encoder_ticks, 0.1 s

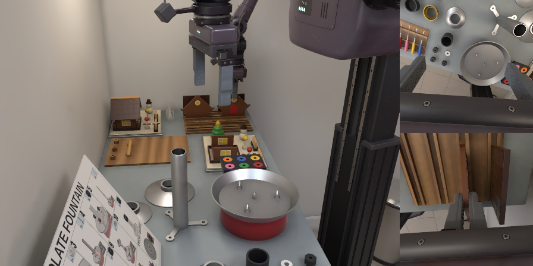R joints 62 118 -129 104 -25 0 86, 63 -559 111, 0 0 -100, -27 -96 0, 7. L joints 130 34 -124 105 -73 29 156, 473 169 427, 0 0 -100, 0 -100 0, 110. Torso joints 866. Base. Camera 741 804 665, -32 -84 -43, -93 36 0
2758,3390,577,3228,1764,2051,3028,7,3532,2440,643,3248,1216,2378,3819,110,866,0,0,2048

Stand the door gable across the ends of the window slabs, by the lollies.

2724,3431,638,3288,1730,2037,3003,4,3532,2441,642,3248,1216,2377,3818,110,866,0,0,2048
